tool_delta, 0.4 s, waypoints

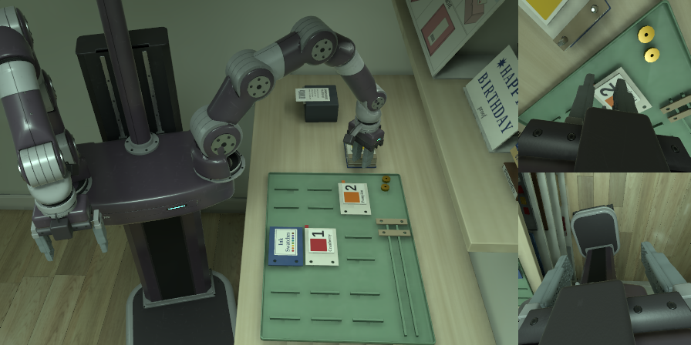R -382 813 655, 0 100 0, -98 0 -18, 94. L 271 1032 1140, 0 100 0, 62 0 -79, 28. Base. Camera 1122, -2 69 73, 100 3 0

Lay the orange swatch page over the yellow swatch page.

R500500500500500500500 L442545514500499421500 B500500500
